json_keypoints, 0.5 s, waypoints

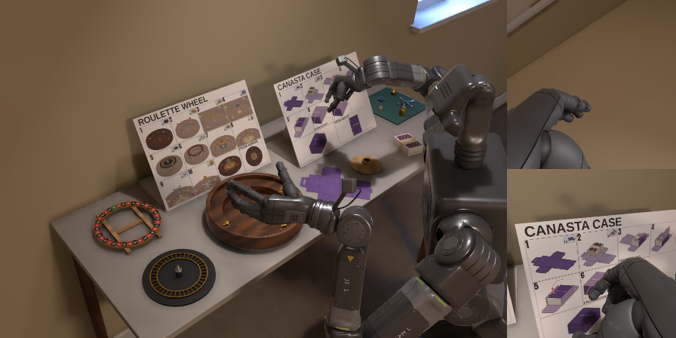R 380 -437 1026, 45 11 -88, 24 -97 0, 26, tips 15 18 124, 15 76 125, 6 43 75, -10 40 66, -21 39 60. L 486 197 1193, 69 -71 14, -72 -70 3, 96, tips 15 12 123, 21 -106 124, 4 -106 125, -13 -107 122, -28 -104 102. Base. Camera 326 994 1824, 16 -78 -60, -98 -21 1
{"right": {"points": [325.4, -450.5, 1131.8, 374.3, -414.5, 1025.8, 385.6, -459.2, 1025.8], "thumb": [14.9, 18.2, 124.5], "index": [14.8, 75.6, 125.1], "middle": [6.5, 43.2, 74.6], "ring": [-9.7, 40.1, 66.1], "little": [-21.3, 39.0, 60.0]}, "left": {"points": [402.6, 281.5, 1176.5, 444.1, 156.2, 1194.9, 527.2, 237.0, 1191.9], "thumb": [15.0, 12.0, 123.1], "index": [21.1, -105.7, 124.2], "middle": [4.0, -106.2, 125.3], "ring": [-12.6, -106.9, 121.5], "little": [-28.1, -104.4, 102.2]}, "base": [0.0, 0.0, 0.000]}

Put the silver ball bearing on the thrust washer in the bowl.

{"right": {"points": [213.7, -594.0, 1080.2, 268.9, -569.1, 974.1, 270.3, -615.2, 974.1], "thumb": [14.7, 18.3, 124.5], "index": [14.4, 75.5, 125.3], "middle": [6.5, 43.2, 74.8], "ring": [-9.5, 40.1, 66.4], "little": [-21.2, 39.0, 60.3]}, "left": {"points": [401.3, 281.3, 1177.2, 443.0, 156.0, 1195.5, 526.1, 236.9, 1192.4]}, "base": [-0.1, -0.3, 0.000]}
